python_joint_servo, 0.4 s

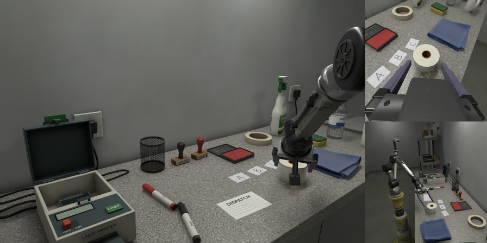R joints 42 -17 65 84 -90 14 103, 343 -383 63, 38 -66 -65, -87 -50 0, 80. Camera -57 316 407, 77 -57 -28, -59 -81 2
arm.servo_j([0.731, -0.298, 1.133, 1.465, -1.579, 0.240, 1.790])
arm.gripper.move(0.080)

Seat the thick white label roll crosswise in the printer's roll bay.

arm.servo_j([0.756, -0.218, 1.220, 1.303, -1.625, 0.221, 1.820])
